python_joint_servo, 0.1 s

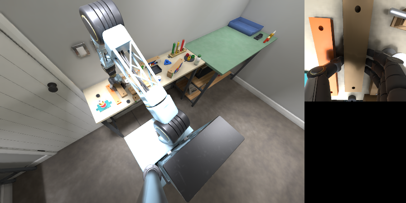R joints -8 46 -3 104 0 30 96, 715 64 27, 0 -3 -100, 0 -100 3, 57, tips 0 -42 176, 30 38 178, 0 38 178, -30 38 178. Torso joints 680. Base. Camera -6 165 864, 40 -29 -87, -59 -81 0
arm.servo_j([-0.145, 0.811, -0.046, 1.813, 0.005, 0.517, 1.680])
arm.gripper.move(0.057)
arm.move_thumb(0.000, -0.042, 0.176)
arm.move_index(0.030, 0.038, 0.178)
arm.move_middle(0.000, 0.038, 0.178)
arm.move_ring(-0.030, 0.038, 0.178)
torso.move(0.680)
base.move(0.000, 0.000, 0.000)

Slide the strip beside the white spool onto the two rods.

arm.servo_j([-0.145, 0.812, -0.047, 1.812, 0.005, 0.517, 1.680])
arm.gripper.move(0.039)
arm.move_thumb(0.000, -0.009, 0.165)
arm.move_index(0.030, 0.022, 0.174)
arm.move_middle(0.000, 0.022, 0.174)
arm.move_ring(-0.030, 0.023, 0.174)
